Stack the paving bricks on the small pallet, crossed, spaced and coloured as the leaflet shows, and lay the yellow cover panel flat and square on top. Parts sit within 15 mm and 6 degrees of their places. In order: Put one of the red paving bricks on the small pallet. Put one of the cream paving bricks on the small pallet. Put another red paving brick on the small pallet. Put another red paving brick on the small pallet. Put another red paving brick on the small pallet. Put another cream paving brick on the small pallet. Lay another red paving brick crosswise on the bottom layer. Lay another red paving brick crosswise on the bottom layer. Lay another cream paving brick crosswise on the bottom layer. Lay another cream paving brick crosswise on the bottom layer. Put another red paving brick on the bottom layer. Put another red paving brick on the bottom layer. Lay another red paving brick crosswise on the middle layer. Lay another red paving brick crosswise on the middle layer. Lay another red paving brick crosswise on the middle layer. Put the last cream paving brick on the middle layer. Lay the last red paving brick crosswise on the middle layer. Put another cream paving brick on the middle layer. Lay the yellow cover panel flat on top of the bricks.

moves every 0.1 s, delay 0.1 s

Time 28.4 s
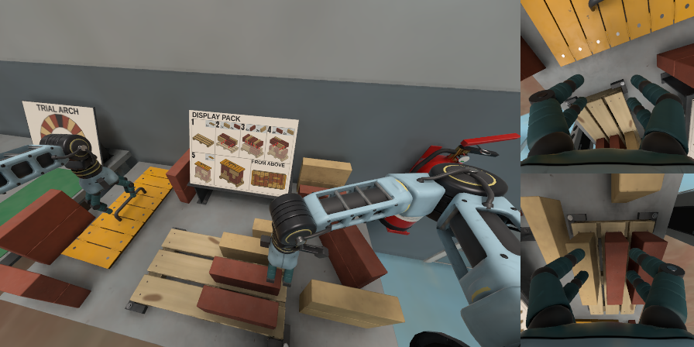C545 R520621293499600500479500402058t519463630i519537631m481537631r481463631e597561297 L380620339500600500555500583062t519539631i519461631m481461631r481539631e383548264

R568494524500510499500e559486452
R569496520500511499500e553488447
R570497515500511499500e548489442
R571498512500511499500
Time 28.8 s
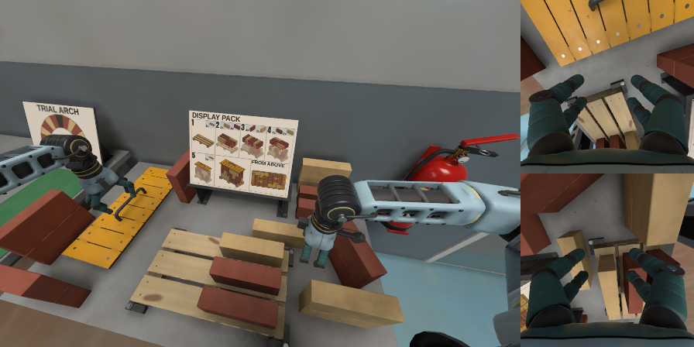C545 R542619301499600500468499405058t519463630i519537631m481537631r481463631e616557280 L380621339500600500555500584062t519539631i519461631m481461631r481539631e383548264

R572499508500511499500
R573499504500511499500
R573499500500511499500
R572499496500510499500
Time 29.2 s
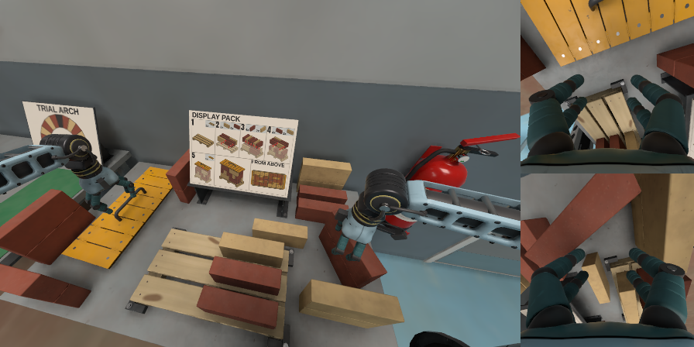C545 R566619304499600500456499410058t519463630i519537631m481537631r481463631e627555257 L380620339500600500555500584062t519539631i519461631m481461631r481539631e383548264

R569500493500510499500
R564500491500509499500
R553500491500507498500
R540499492500506498500
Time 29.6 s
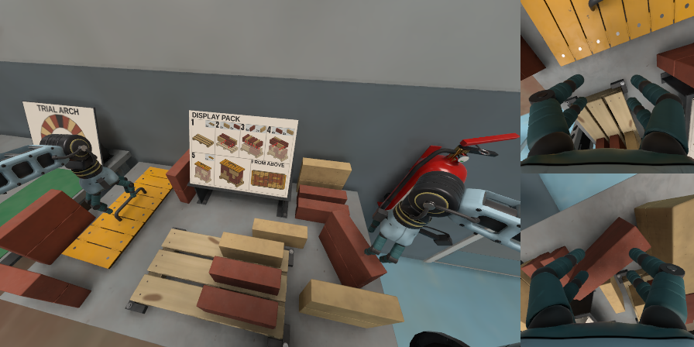C545 R588619302499600500447499415058t519463630i519537631m481537631r481463631e629552238 L380620339500600500555500584062t519539631i519461631m481461631r481539631e383548265

R524499494
hold
R504500498
R501500499500500500500
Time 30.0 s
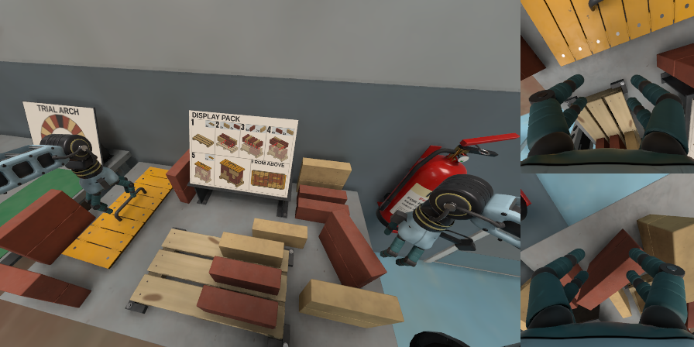C545 R594619301500600500444500417058t519463630i519537631m481537631r481463631e629552234 L380620339500600500555500584062t519539631i519461631m481461631r481539631e383548264

hold
hold
B500501504
B501504516
B503508532
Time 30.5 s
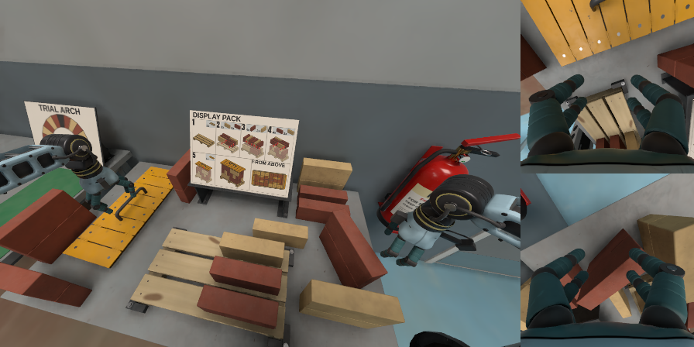C545 R593619301500600500444500417058t519463630i519537631m481537631r481463631e628552234 L379620339500600500555500584062t519539631i519461631m481461631r481539631e382548265

B504512547
B505514559
B505516566
B505517568
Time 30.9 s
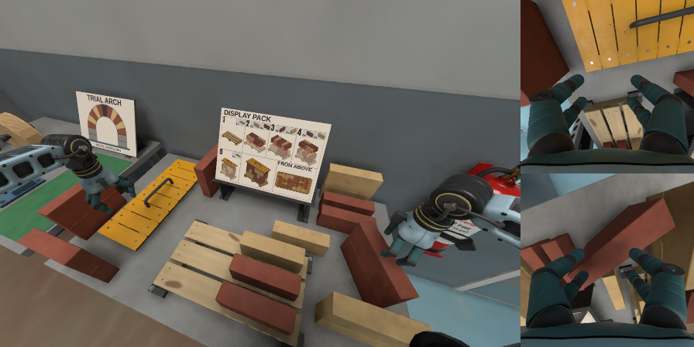C545 R594619301500600500444500417058t519463630i519537631m481537631r481463631e629552233 L380621339500600500555500584062t519539631i519461631m481461631r481539631e383548264

B505517566
B505515559
B504511547
B502508532
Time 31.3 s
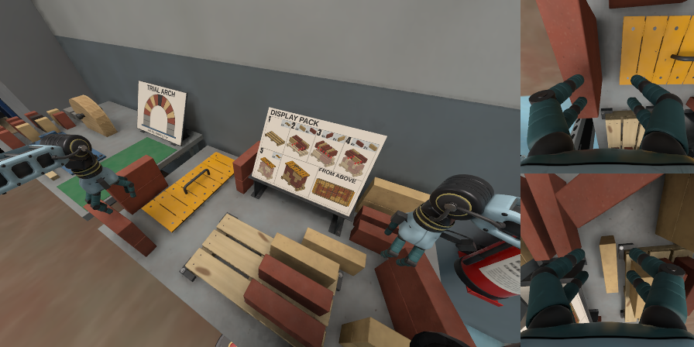C545 R594618300500600500444500417058t519463630i519537631m481537631r481463631e631552231 L380621339500600500555500584062t519539631i519461631m481461631r481539631e385548266

B501504516
hold
hold
hold
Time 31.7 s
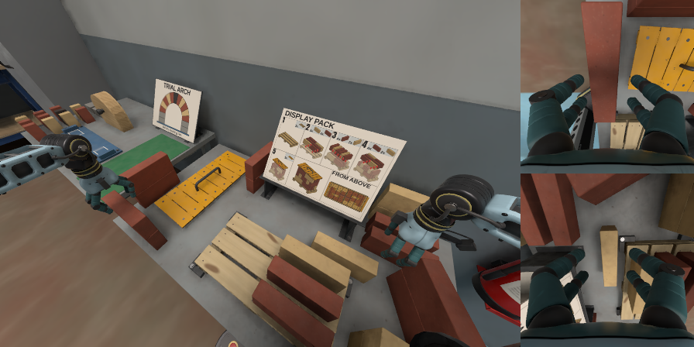C545 R594619301500600500444500417058t519463630i519537631m481537631r481463631e629552234 L380620339500600500555500584062t519539631i519461631m481461631r481539631e383548265

hold
hold
hold
hold
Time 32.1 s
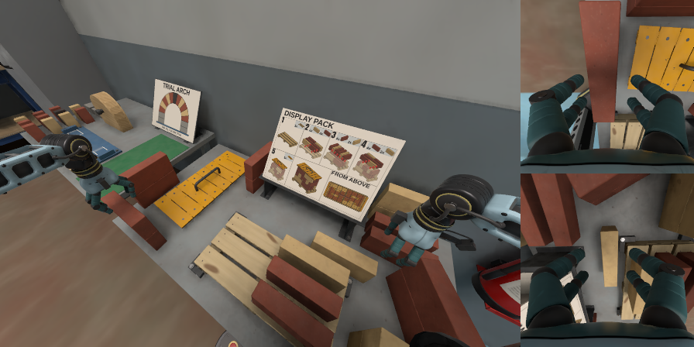C545 R594619301500600500444500417058t519463630i519537631m481537631r481463631e629552233 L380620339500600500555500584062t519539631i519461631m481461631r481539631e383548264

hold
R510499504
R520498510
R532498520
R540499527
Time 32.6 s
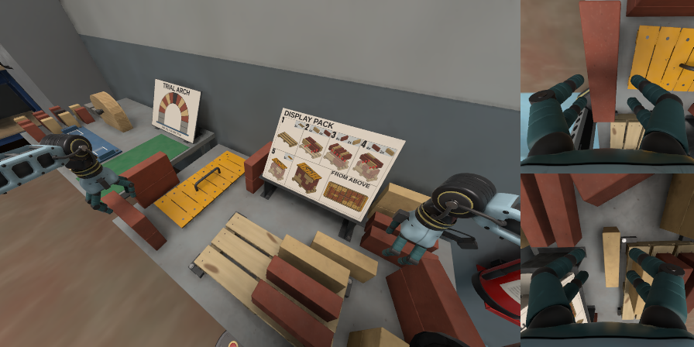C545 R596618302500600500444500417058t519463630i519537631m481537631r481463631e629551234 L380620339500600500555500584062t519539631i519461631m481461631r481539631e383548265

R543503530
R544508529
R541519523
R539530516501499499500
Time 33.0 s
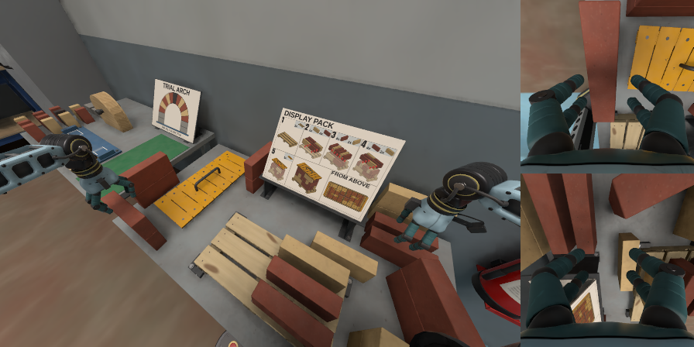C545 R612620313499600499444499417058t519463630i519537631m481537631r481463631e629552240 L380620339500600500555500584062t519539631i519461631m481461631r481539631e383548264

R537540509
R536546503
R530548499
R523546496
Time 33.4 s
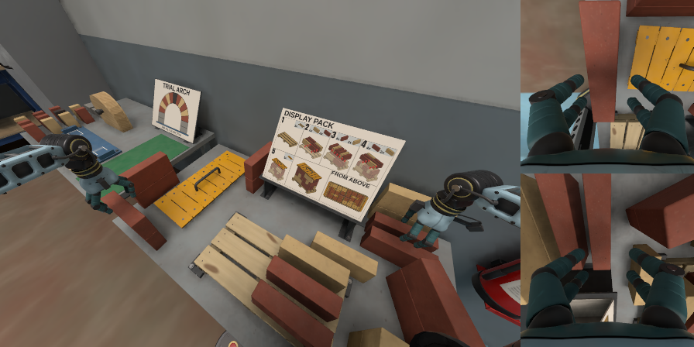C545 R624633316499600499445499416058t519463630i519537631m481537631r481463631e629554245 L380620339500600500555500584062t519539631i519461631m481461631r481539631e383548264

R514539496
R508531496
R503519497
R501509498
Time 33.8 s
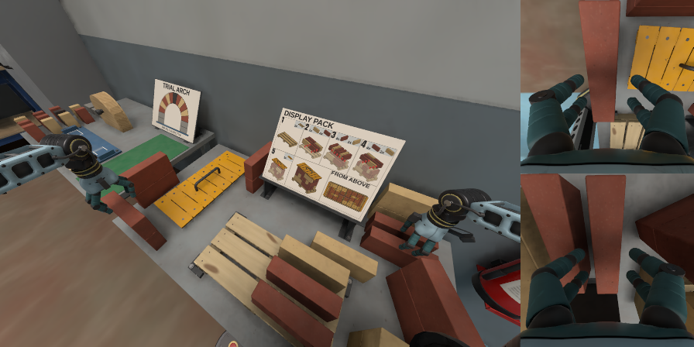C545 R629646316499600500445499416058t519463630i519537631m481537631r481463631e628555248 L380620339500600500555500584062t519539631i519461631m481461631r481539631e383548264

hold
hold
hold
hold
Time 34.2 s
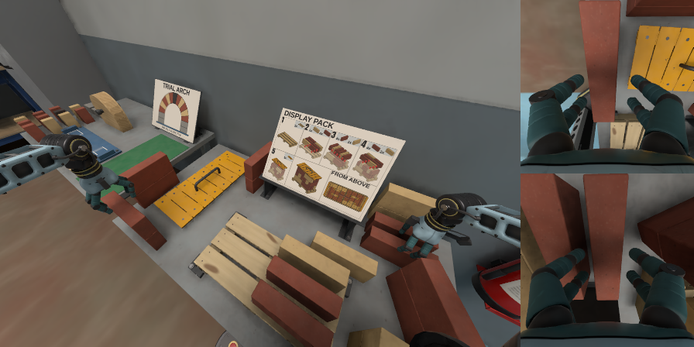C545 R629648315500600500445500416058t519463630i519537631m481537631r481463631e628555248 L380620339500600500555500584062t519539631i519461631m481461631r481539631e383548264

hold
hold
R501500500
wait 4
R499510499t500505500i500495500m500495500r500505500
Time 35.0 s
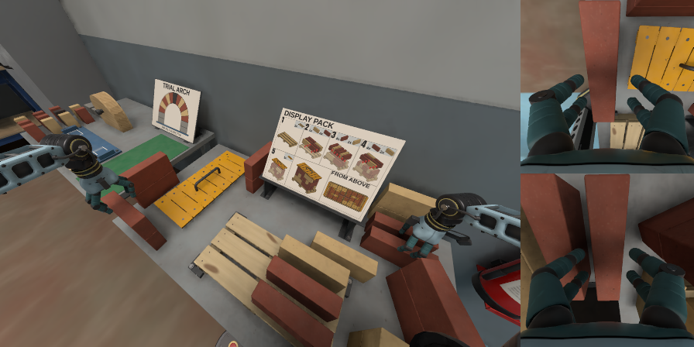C545 R630648316500600500445500416058t519463630i519537631m481537631r481463631e628555248 L380620339500600500555500584062t519539631i519461631m481461631r481539631e383548264

R499521499
R499523499t500505500i500495500m500495500r500505500
R500517499t500505500i500495500m500495500r500505500
Ri500495500m500495500r500505500
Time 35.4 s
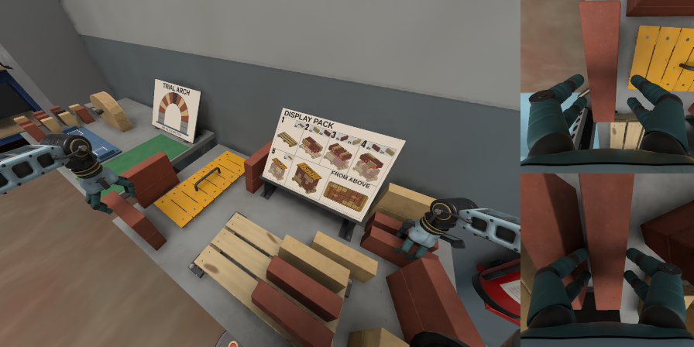C545 R629655316500600500445500416048t519468631i519533631m481533631r481468631e628557251 L380620339500600500555500584062t519539631i519461631m481461631r481539631e383548264

R500503499t500500501i500501500m500501500r500505500
Rt500506499i500490498m500490498r500510498
Rt500519495i500471491m500471491r500528491
Rt500529489i500456480m500456480r500542480
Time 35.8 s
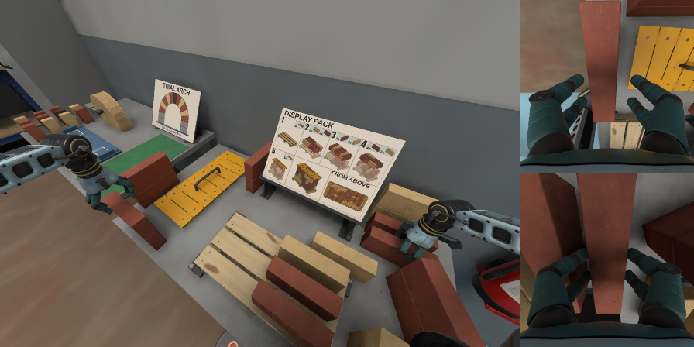C545 R629655316500600500445500416044t519471630i519531631m481531631r481471631e628557252 L380620339500600500555500584062t519539631i519461631m481461631r481539631e383548264

R500498499t500531488i500453477m500453477r500545477
R500487499i500454477m500454477
R500472499
R499451499r500545477
R496432498
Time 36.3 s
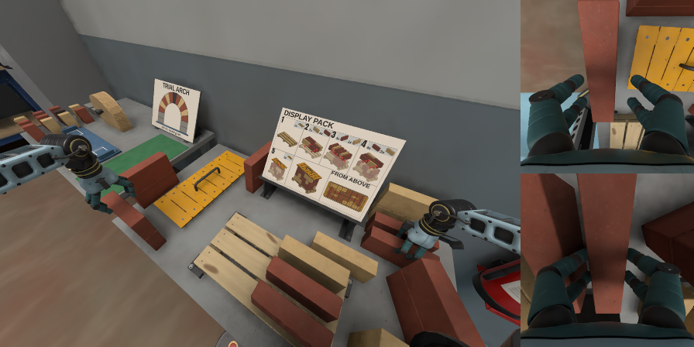C545 R629654315500600499445499416043t519471630i519530631m481530631r481471631e627557250 L379620339500600500555500583062t519539631i519461631m481461631r481539631e382548263

R493423496e503488472
R491410494e502491472
R489411493e501495477
R486415491e500497481
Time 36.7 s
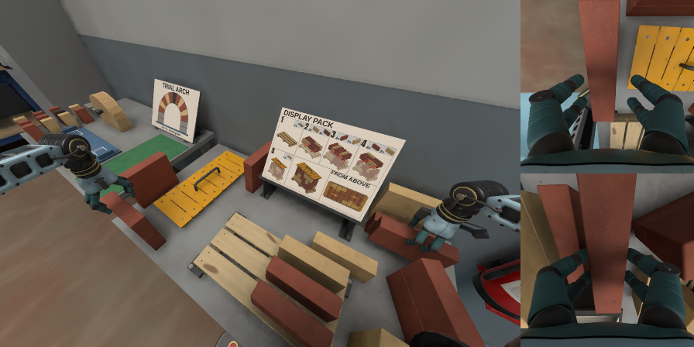C545 R627628314500600500445500416043t519471630i519530631m481530631r481471631e628552238 L379620339500600500555500584062t519539631i519461631m481461631r481539631e382548264

R482423488
R477426485
R469430482
R460435480
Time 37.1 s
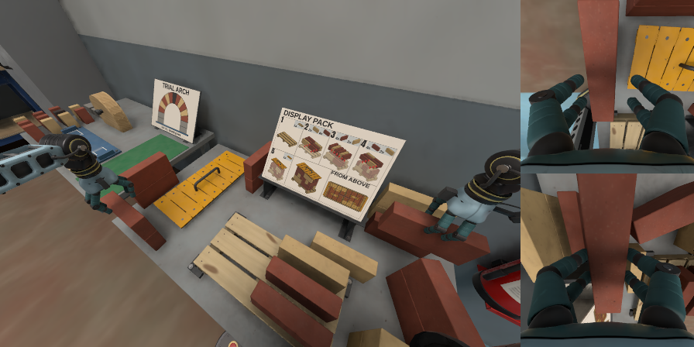C545 R621604310500600500445500416043t519471630i519530631m481530631r481471631e628551232 L379620339500600500555500584062t519539631i519461631m481461631r481539631e382548264

R450445480
R441456483
R434468488
R430477495
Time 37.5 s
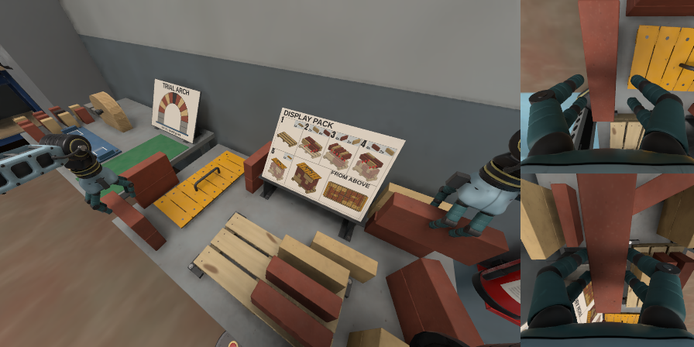C545 R605589304500600500445501417043t519471630i519530631m481530631r481471631e628551234 L379620339500600500555500584062t519539631i519461631m481461631r481539631e382548264

R429485503
R428491509
R429495516
R430497521500499501500e484499570
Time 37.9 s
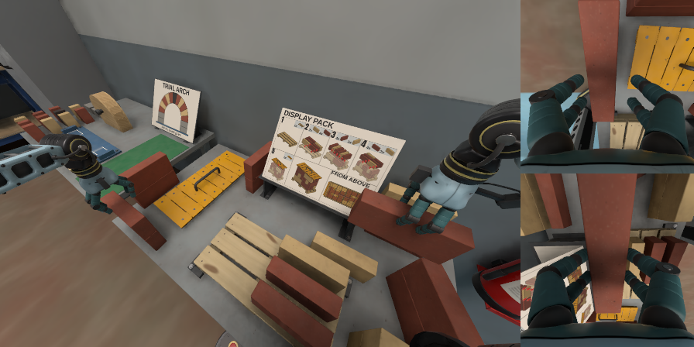C545 R582586306501600500445500417043t519471630i519530631m481530631r481471631e628550251 L380620339500600500555500584062t519539631i519461631m481461631r481539631e382548264

R431498525e476496573
R433498527
R433498529
R433499529
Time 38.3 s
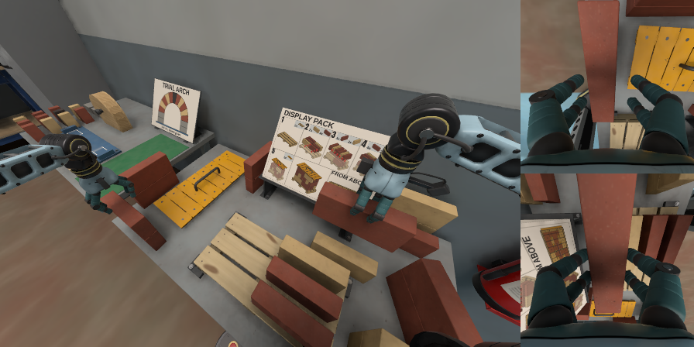C545 R560588314501600499446499416043t519471630i519530631m481530631r481471631e619550274 L380620339500600500555500584062t519539631i519461631m481461631r481539631e383548263

R433499529
R433500528
R432501525
R432503521
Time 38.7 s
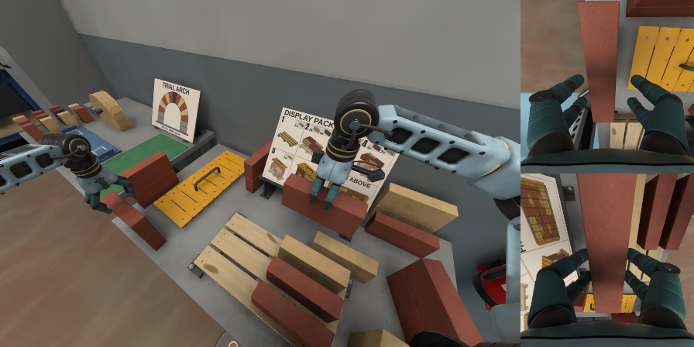C545 R538591325501600498446499416043t519471630i519530631m481530631r481471631e602550293 L380620339500600500555500584062t519539631i519461631m481461631r481539631e383548263

R431506516
R432510511502499501500
R435517504
R441526498
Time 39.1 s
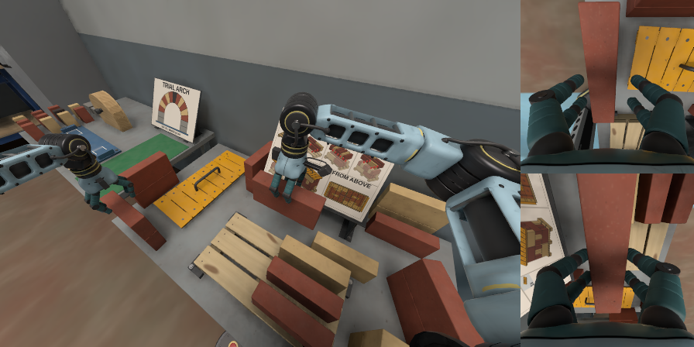C545 R518595330501600499446499416043t519471630i519530631m481530631r481471631e588551301 L380620339500600500555500584062t519539631i519461631m481461631r481539631e383548263

R453538494
R465549493
R478557493
R487559495
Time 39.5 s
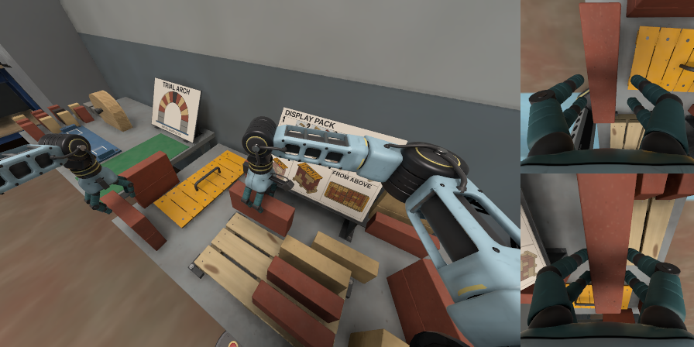C545 R501609330501600499446500416043t519471630i519530631m481530631r481471631e574556306 L380620339500600500555500584062t519539631i519461631m481461631r481539631e384548263

R494555496
R497547497
R499535497
R500525498
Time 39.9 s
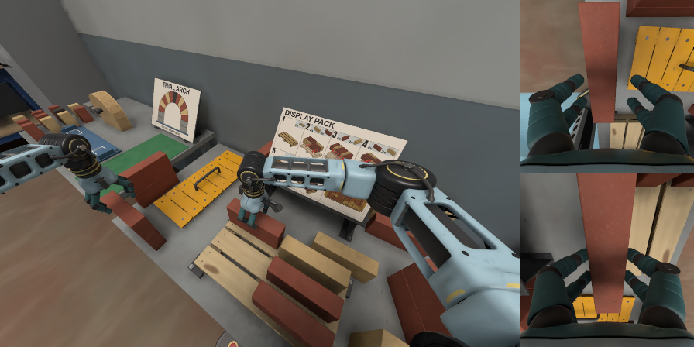C545 R497631328501600499446500416043t519471630i519530631m481530631r481471631e570566305 L380620339500600500555500583062t519539631i519461631m481461631r481539631e383548263

R500516499
R501510499
hold
hold
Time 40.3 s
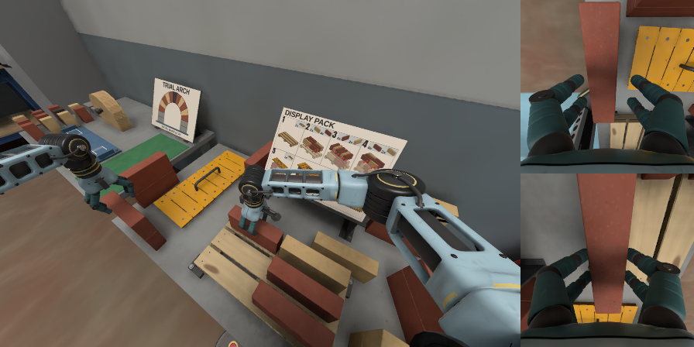C545 R497640329500600500446500416043t519471630i519530631m481530631r481471631e569571304 L380620339500600500555500584062t519539631i519461631m481461631r481539631e383548263

hold
hold
hold
L498507496t500504500i500496500m500496500r500504500
L496515494500499500500
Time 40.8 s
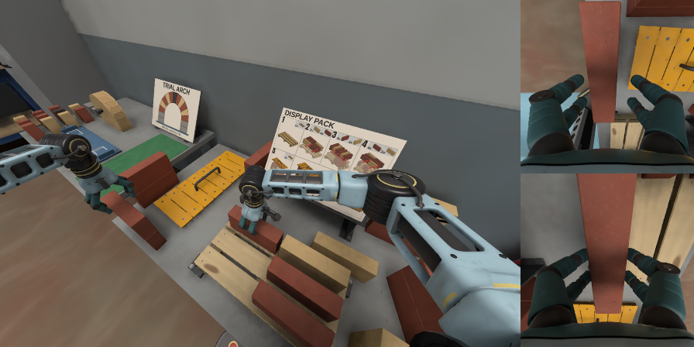C545 R497640329500600500446500416043t519471630i519530631m481530631r481471631e569571305 L380620339500600500555500583063t519539631i519461631m481461631r481539631e383548263

L496520494
L498520496
L500516498
L501511498
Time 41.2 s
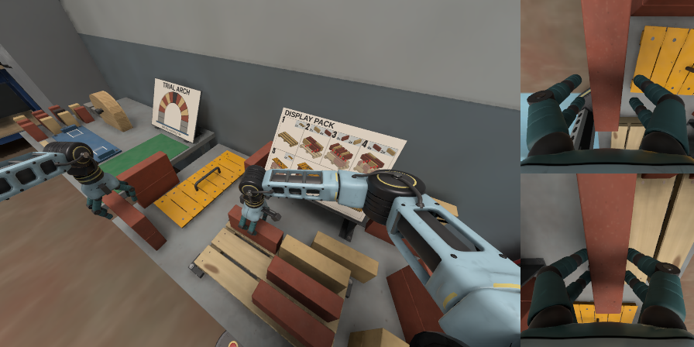C545 R497640329500600500446500416043t519471630i519530631m481530631r481471631e569571305 L379626338500600500554500584070t519543631i519458631m481458631r481542631e383550264

L501505498
hold
hold
L501499499
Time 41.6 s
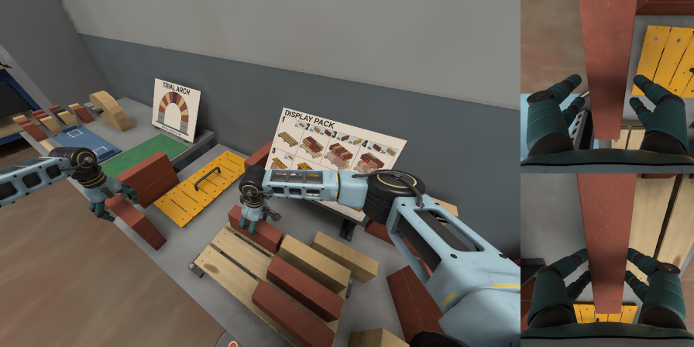C545 R497640329500600500446500416043t519471630i519530631m481530631r481471631e569571305 L378630338500600500554500584070t519543631i519457631m481458631r481543631e383551264

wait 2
R500503499t500516496i500475492m500475492r500525492 L501500499t500489500i500512500m500512500r500488500
R500502499t500499500i500499500m500499500r500499500
Rt500498500i500502500m500502500r500498500 Lt500489500i500512500m500512500r500488500
R501499499t500496500i500504500m500504500r500496500 L501500499t500492500i500507500m500507500r500493500
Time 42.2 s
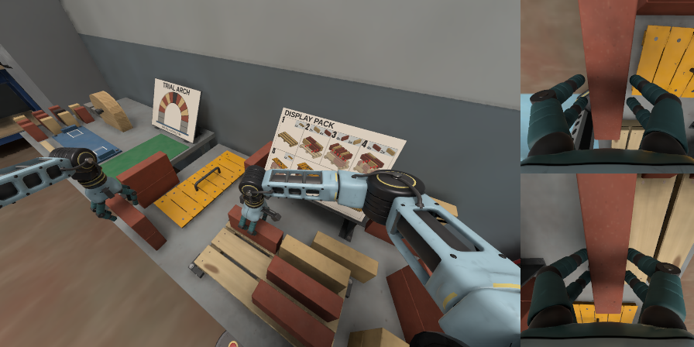C545 R497641329500600500446500416046t519469630i519531631m481531631r481469631e568571305 L378630338500600500554500584051t519534631i519466631m481467631r481534631e383551265

R501488499t500493500i500508500m500508500r500492500 Lt500491498i500513497m500513497r500486497
R503476498t500492500i500508500m500508500r500492500 Lt500480493i500531489m500531489r500468489
R510468493t500495500i500505500m500505500r500494500 Lt500470487i500546477m500546477r500455477
R519468487r500498500 L501497499t500470488m500545477r500455477
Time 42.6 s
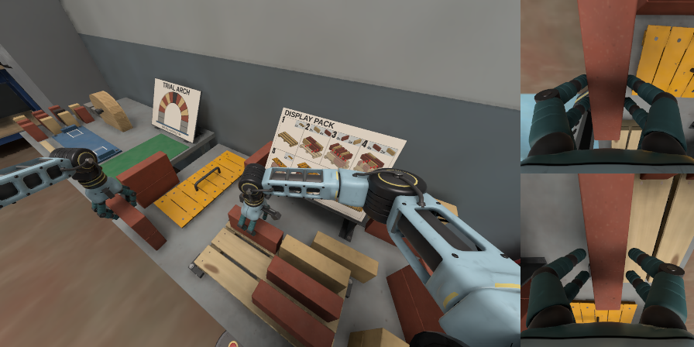C545 R497637329500600500446500416059t519463630i519537631m481538631r481463631e569569305 L378630338500600500554500584045t519530631i519470631m481470631r481530631e383551264

R534472479 L505490498
R547477473t500500501e548486489 L511483496i500545477
R557481469e555485483 L525479493
R563484466e558488476 L541477489
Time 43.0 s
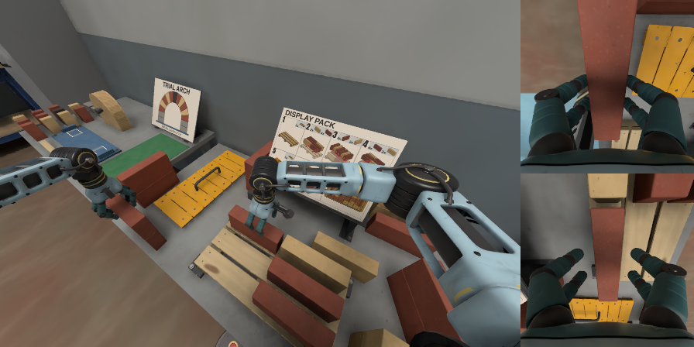C545 R509627322500600501446501416062t519461631i519539631m481539631r481461631e587563301 L381629336500600499554501584043t519529630i519470631m481470631r481530631e384550262

R566487467e557490470 L555480486
R567489470 L563479484
R567490474 L566484483
R567491477 L566488483
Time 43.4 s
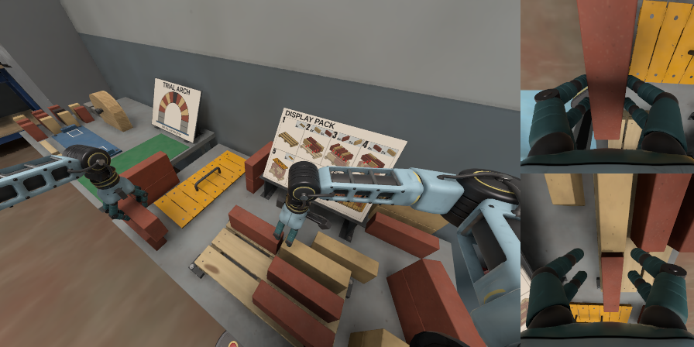C545 R527623314499600501446501416062t519461631i519539631m481539631r481461631e602561293 L395626333499600500554500584043t519529630i519470631m481470631r481530631e382549260

R569491480 L567493482e507494512
R570491483 L567494482e510494517
R571491487 L567495482e513495521
R571490490 L567496483e517496526
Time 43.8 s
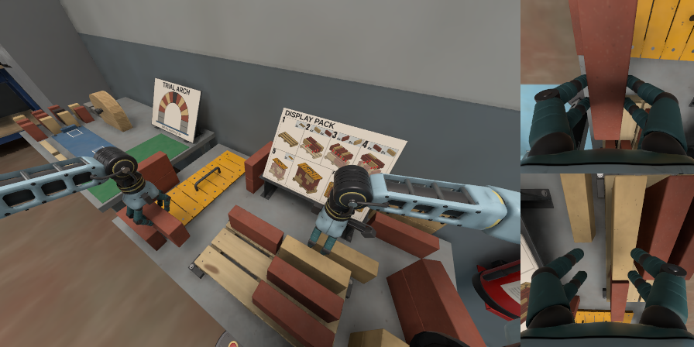C545 R552619307499600501446500416062t519461631i519539631m481539631r481461631e623556269 L420625327499600500554500584043t519529630i519470631m481470631r481529631e384547264

R571491495 L567499483e519496527
R571491500 L567500483e524496531
R571492505 L567502482e528498533
R571493509 L567503482e531500534
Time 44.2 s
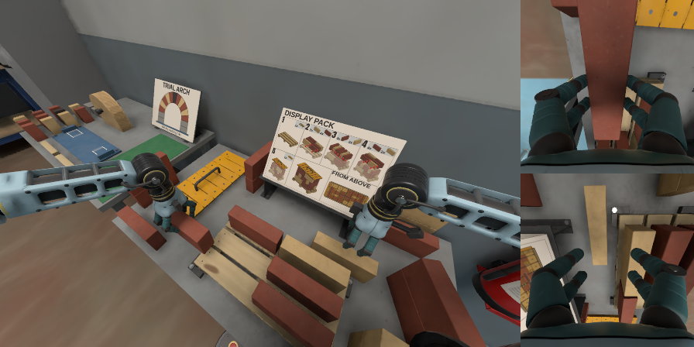C545 R572616306499600500446500416062t519461631i519539631m481539631r481461631e628554253 L439626323499600500554500584043t519529630i519470631m481470631r481529631e389546271

R570494513 L566504482e535501534
R569496517 L565504483e538502533
R567498521501501498500 L564505483e542504532
R566500525502501498500 L562506483e543505529
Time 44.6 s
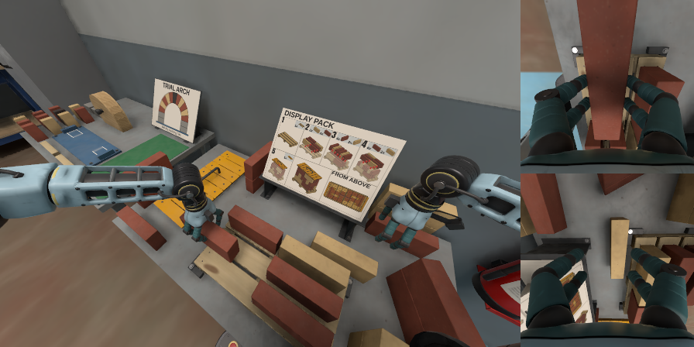C545 R598615312499600500446499416062t519461631i519539631m481539631r481461631e629552241 L464630317499600500554500584043t519529630i519470631m481470631r481529631e403547286

R564502528504500497500 L555508485
R562503531505500496500 L545509488
R559503534506500495500 L531511491
R556503537507500494500 L519512494
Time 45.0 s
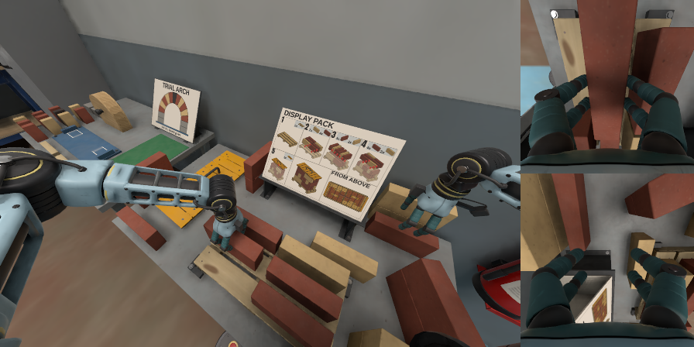C545 R619616322501600503446503416062t519461631i519539631m481539631r481461631e628553245 L482635313499600500554500584043t519529630i519470631m481470631r481530631e415550293

R554504539507500494500 L509511496
R552505541507500494500 L503508498
R549507541507500495500 L500503498
R545507539506500495500
